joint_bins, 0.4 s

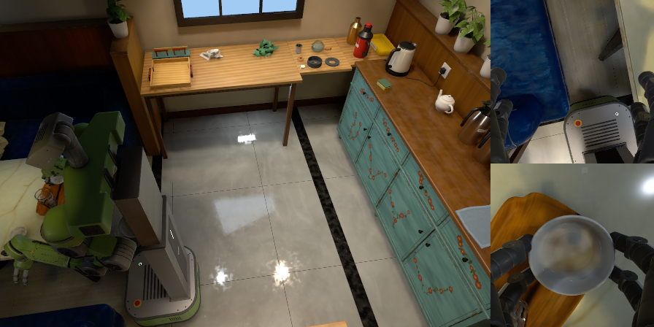R joints 32 -5 69 30 25 -99 145, 500 -483 818, 11 -18 -98, -83 -55 1, 69, tips 18 -43 146, 18 42 146, -18 42 147, -18 -43 146. L joints -15 -50 88 72 35 -109 125, 458 96 904, 33 -9 -94, -26 -97 0, 126, tips 18 74 147, 18 -74 147, -18 -74 147, -18 74 147. Torso joints 705. Base. Camera -444 775 2312, -9 -63 -77, -99 14 0

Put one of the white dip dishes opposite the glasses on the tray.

111 138 118 119 121 135 149 109 128 128 128 128 128 128 128 128 128 128 128 128 128 128 128 128 128 128 128 255 128 128 128 128 128 128 128 128 128 128 128 128 128 128 128 128
